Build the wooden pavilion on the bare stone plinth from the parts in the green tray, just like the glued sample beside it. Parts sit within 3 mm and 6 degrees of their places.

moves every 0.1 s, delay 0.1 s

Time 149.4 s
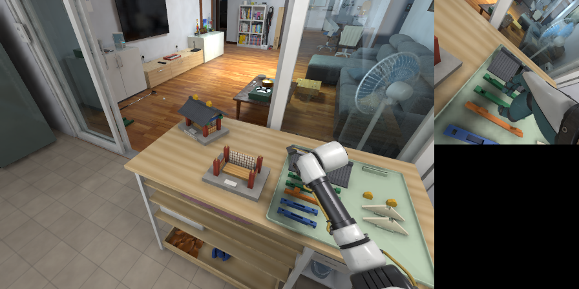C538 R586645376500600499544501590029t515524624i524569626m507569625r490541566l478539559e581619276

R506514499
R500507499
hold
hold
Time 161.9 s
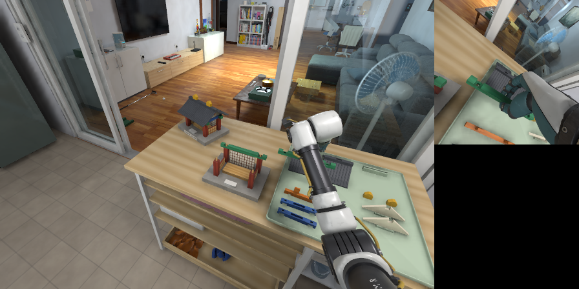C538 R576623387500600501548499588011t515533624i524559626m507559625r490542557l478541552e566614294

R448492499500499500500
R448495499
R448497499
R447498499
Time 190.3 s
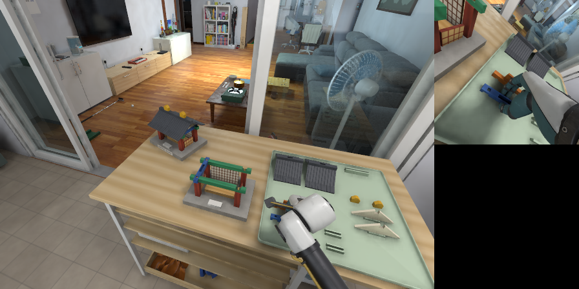C538 R558656343500600501529499596016t515531624i524563626m506562625r490540566l479539560e575634247

R499499499t500504500i500494500m500495500
Rt500499500i500494500m500497500
Rt500504499i499498499m500498499
Rt501510497i499497498m500497498r500501498l500500498
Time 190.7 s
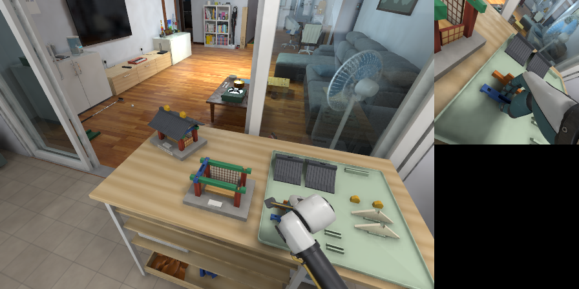C538 R558656343500600501529499596013t515530625i524559626m506559626r490540566l479539560e575634247

Rt501517495i499496498m500495497r500500497l501500497
R499498500i499494498
R499492500i499492497m499493497r500500497l501501497
R498484500r500500497
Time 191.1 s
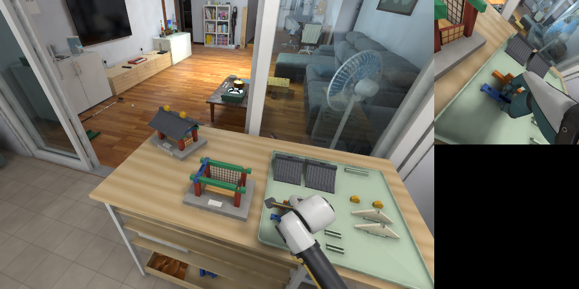C538 R558655343500600500529500596011t515533624i524560625m507560625r490540563l479539556e575633247

R497472501500498500500l500500498
R495462502500496500500i498493498r500500497l500500498
R492456505501492500500
R488456507502487500500t502514495r500501497l500501498
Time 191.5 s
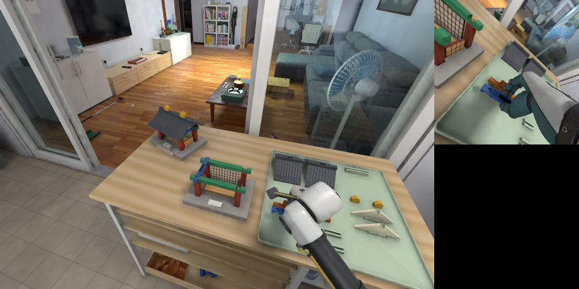C538 R557643344500600501525499597011t515533624i524559625m506560625r491540560l479540554e579631251

R484463509503484499500
R482472510504482499500
R481479511504481500500t502514496r499501498l500501498
R481484510504481501500
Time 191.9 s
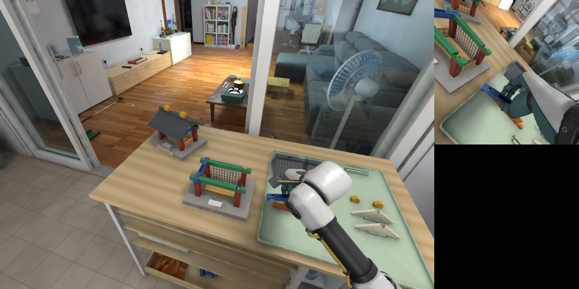C538 R551629348501600506501494600011t515533624i523560626m506560625r491541558l479541552e584625260

R482488510504481501500
R482492511504481501500
R482494511504481501500r500502500
R481494511504482502500
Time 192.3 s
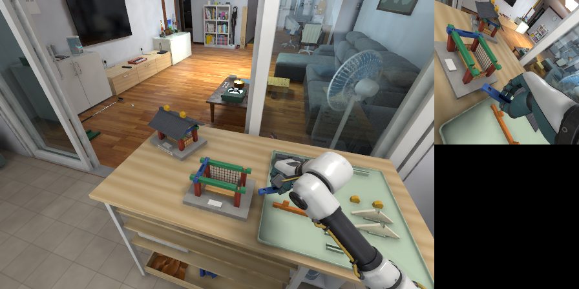C538 R544625353497599511473489596011t515533624i523560626m506559625r490542556l478541551e587621264

R482494511504482502500
R482495511504481502500
R483495511504481502500
R483495511503481502500
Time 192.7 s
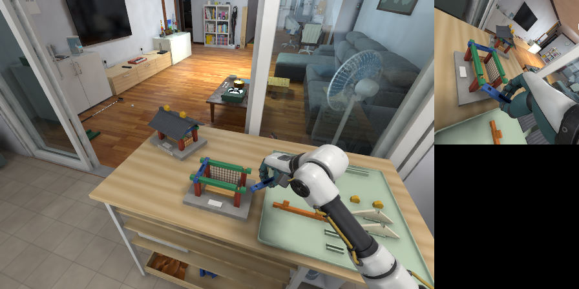C538 R536623358490598515445482582011t515533624i523560626m506559625r490543556l478541551e586620270

R482494511503481503500
R482494511503481503500
R483495510503481503500
R483495510503482503500
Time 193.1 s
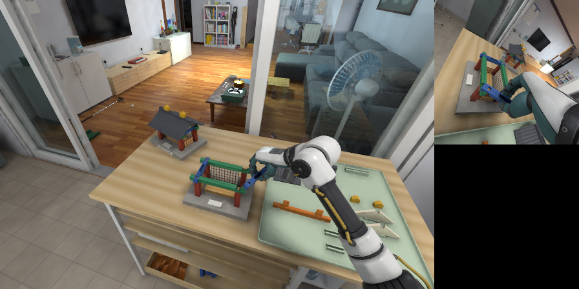C538 R529622363483597515428477565011t515533624i523560626m506559625r490543556l478541551e582619275

R483495511502482503500
R483495511502481503500
R484500511502482503500
R485505510502483503500
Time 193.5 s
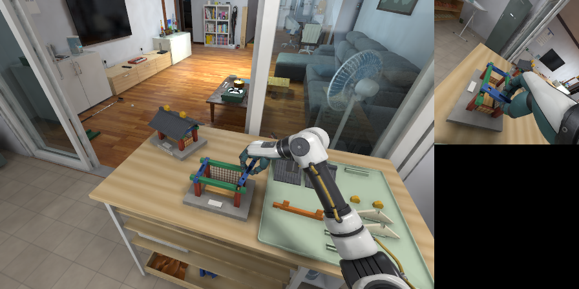C538 R522621368475596512414472542011t515533624i523560626m506559625r490543556l478541551e574618284

R490510505501489503500
R495511501t500514495
R499508499500499500500
hold
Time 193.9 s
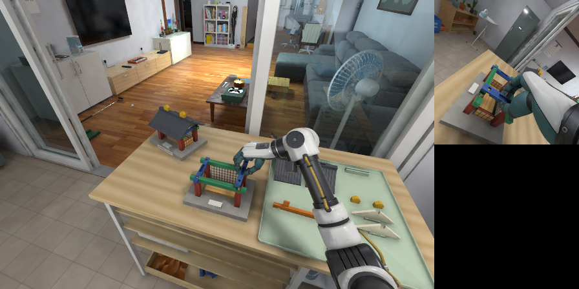C538 R518626370470595510410469530011t515533624i523560626m506560625r490543556l478541551e568618288

hold
hold
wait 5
R500498498
hold
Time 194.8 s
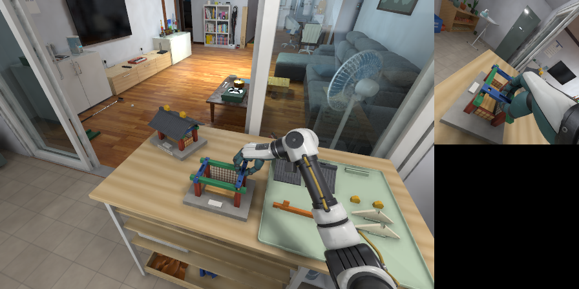C538 R519626370471595510410469530011t515533624i523559626m506560625r490543556l478541551e568619289

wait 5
R499498498
hold
hold
Rt502514496
hold
hold
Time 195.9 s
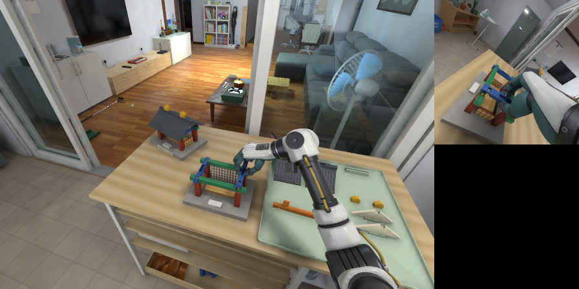C538 R519626370471595510410469530011t515533624i523559626m506559625r490543556l478541551e568619288

hold
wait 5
R500499499501500501500
R500500498501500502500
R500501498
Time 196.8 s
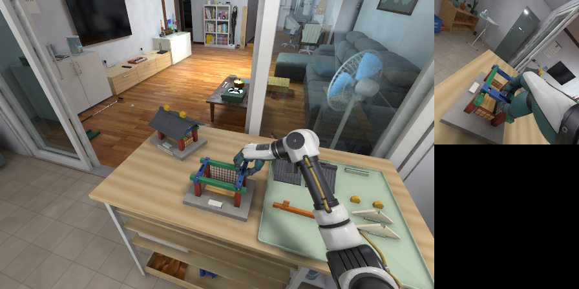C538 R519626369469595510410468530011t515533624i523559626m506559625r490543556l478541551e569619288

R500502498
R499503499
R499504499
R500503499
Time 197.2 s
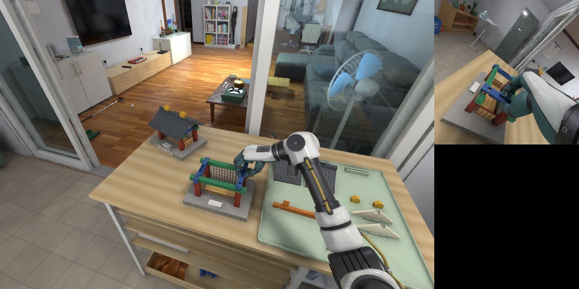C538 R519628369469594510410467530011t515533624i523559626m506559625r490543556l478541551e569619287

R501500498
R502498498500500498500
R501498498498500494500
R498499499496500489500
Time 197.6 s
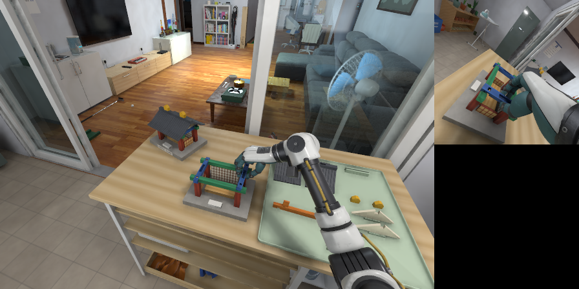C538 R520629369471595510410469530011t515533624i523559626m506559625r490543556l478541551e569619287

R495499500495500486500
R494499501496500486500
R495500500497500488500
R497500499497500491500
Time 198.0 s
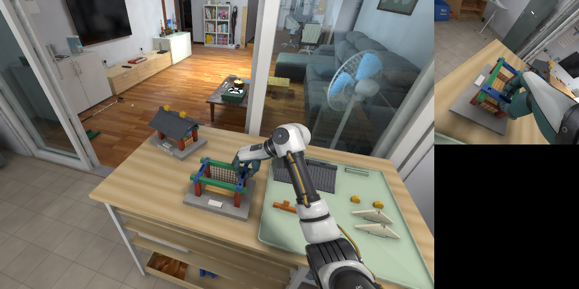C538 R519629369491600503405490531011t515533624i523559626m506559625r490543556l478541551e556619293

R497500499498500493500
R497499499499500496500
hold
hold
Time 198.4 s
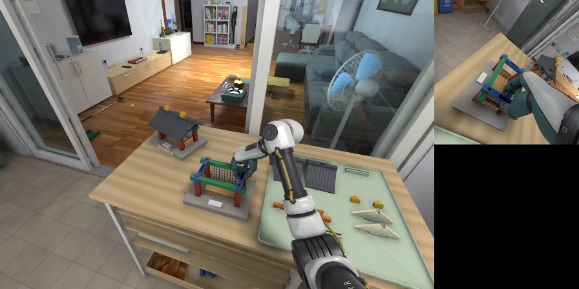C538 R518630369497600501405497532011t515533624i523559626m506559625r490543556l478541551e551619295

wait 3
Rt501507498i500496499m500497499
R499497499t500501500i500499500m500499500
Rt500498500i500502500m500502500
R499497499t500496500i499504500m500504500
R499493499t500496500i500505500m500505500
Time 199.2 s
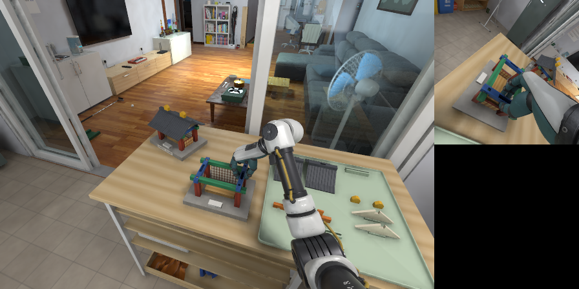C538 R518630369497600501405497531014t515531625i524560626m506560626r490543556l478541551e551619295

R500489500i500504500m500504500
R505488508i500503500r500499502l500499502
R511490516500500499500r500498506l500498505
R515493523r500499504l500499504
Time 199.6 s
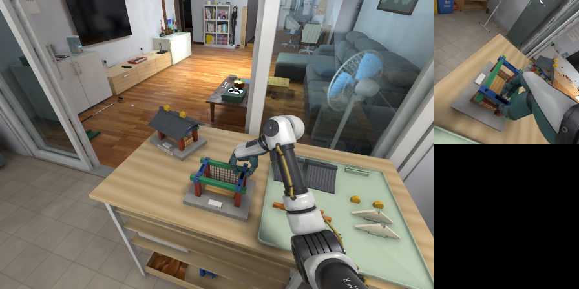C538 R520626372497600501405497531022t515528625i523565626m506565625r490543557l478541552e551615299

R517497527500500498500r500498506l501498503
R517498528r500499504l501499504
R515498526500500499500r500498503l501499504
R511502518500501499500r500500502l500501503
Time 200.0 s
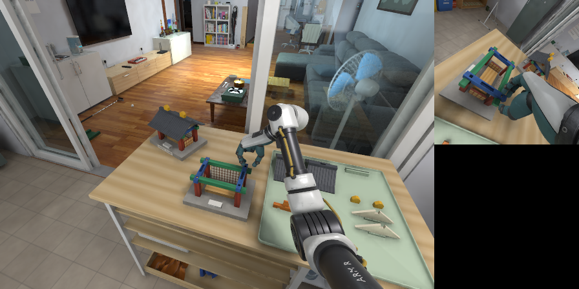C538 R526625382499600500405499531023t515528625i523566626m506565625r490541563l479539556e550608305

R506506509r500500502l500500501
R501507501l500500501
R499505497
R498502494
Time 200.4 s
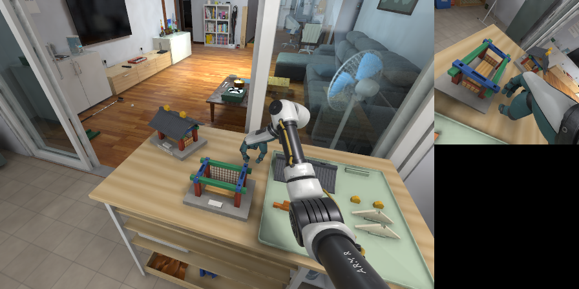C538 R530628388500600500405500532023t515528625i523566626m506565625r490540566l479539559e549603308

R497499493
R498498494
R498498495
R498498496
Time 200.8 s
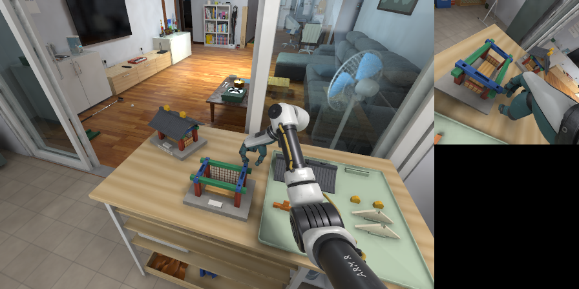C538 R529629386500600500405500532023t515528625i523566626m506565625r490540566l479539560e550606306

R499498498
R500495501
R501492503
R501488502
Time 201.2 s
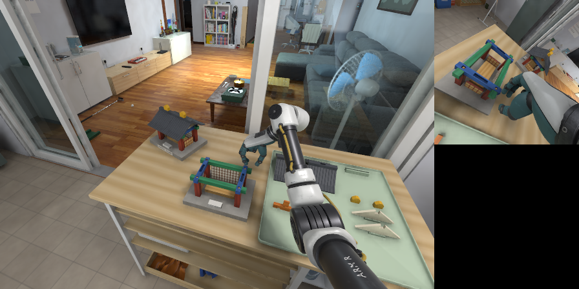C538 R529628386500600500405500532023t515528625i523566626m506565625r490540566l479539560e550605307

R500485500
R499489499
R499494499
hold
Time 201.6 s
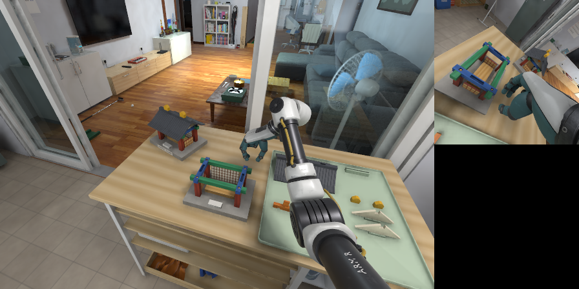C538 R529624387500600500405500532023t515528625i523566626m506565625r490540566l479539560e550603308

hold
hold
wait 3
R499496499
R499493499
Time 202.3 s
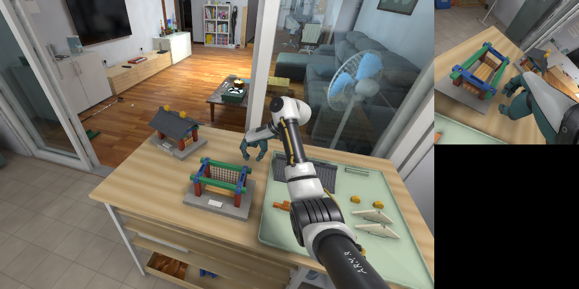C538 R529624387500600500405500532023t515528625i523566626m506565625r490540566l479539560e550603308

R499492499
R499492499
hold
hold
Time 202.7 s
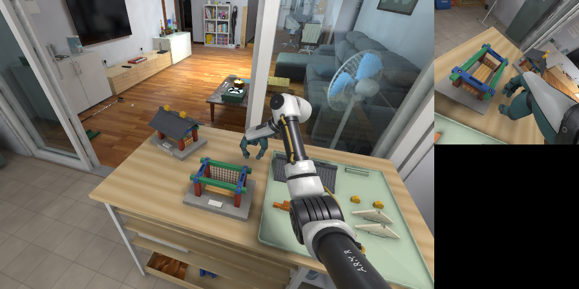C538 R529622387500600500405500532023t515528625i523566626m506565625r490540566l479539560e549602308

R500498498
hold
B500500499
B497496491
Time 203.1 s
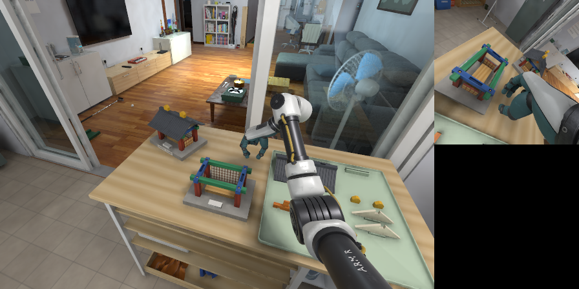C538 R529621387500600500405500532023t515528625i523566626m506565625r490540566l479539560e550602308

B492490475
B487484457
B482479445
B479475437
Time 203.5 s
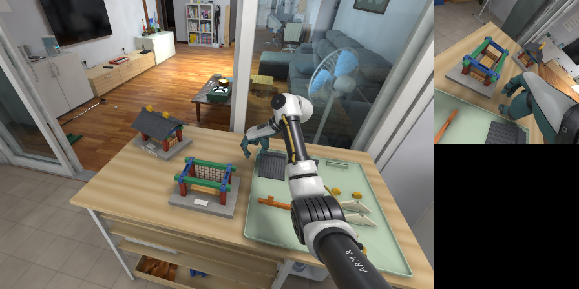C538 R531621386500600500405500532023t515528625i523566626m506565625r490540566l479539560e548602309

B479475435
B481477440
B484481449
B489487465
